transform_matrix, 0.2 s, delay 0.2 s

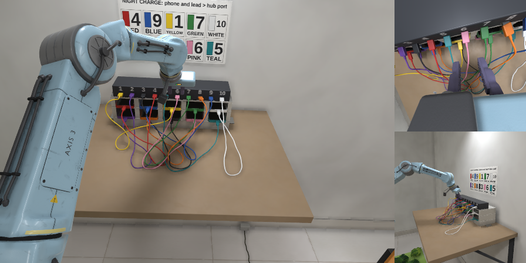R 780 121 200, 47 19 -86, 37 -93 0, 30. Camera 15 -242 609, 78 27 -56, 36 -93 5
matrix: 0.801 0.368 0.472 0.780 0.318 -0.930 0.185 0.121 0.507 0.002 -0.862 0.200; gripper: 0.030

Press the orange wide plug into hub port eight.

matrix: 0.789 0.367 0.492 0.822 0.311 -0.930 0.194 0.050 0.529 0.000 -0.848 0.200
